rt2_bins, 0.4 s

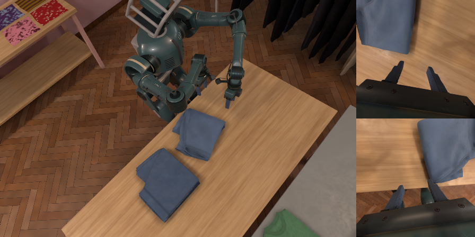R 310 -36 946, 12 -15 -98, 4 -99 16, 61. L 490 -36 946, 1 -21 -98, -3 98 -21, 60. Base. Camera 789 -730 2135, -36 34 -87, 82 55 -12

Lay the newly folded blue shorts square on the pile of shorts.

0 125 107 106 89 132 133 114 116 114 107 93 126 134 115 128 128 128
